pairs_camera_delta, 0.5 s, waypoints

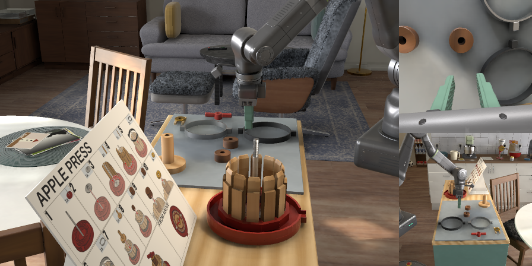R 139 -33 1385, 6 88 47, 16 -47 87, 33. Base. Camera 561, -1 -93 -36

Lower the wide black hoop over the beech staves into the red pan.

position x=-23 y=-17 z=+119 rotation rx=-8.8 ry=+3.4 rz=-8.6 | base forward=+0 left=+0 turn_left=+0.0
